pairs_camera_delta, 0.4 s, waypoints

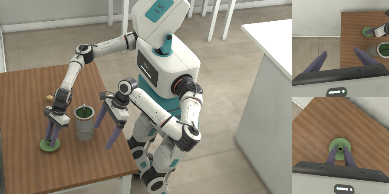R -469 215 1798, -33 86 39, -74 -49 46, 29. L -182 161 1537, -44 79 44, -47 -62 63, 116. Base. Camera 2244, 8 -74 -66

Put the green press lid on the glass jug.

R: position x=+12 y=-51 z=-41 rotation rx=+0.1 ry=-0.7 rz=-0.6 grip=-28 | base forward=+0 left=+0 turn_left=+0.0
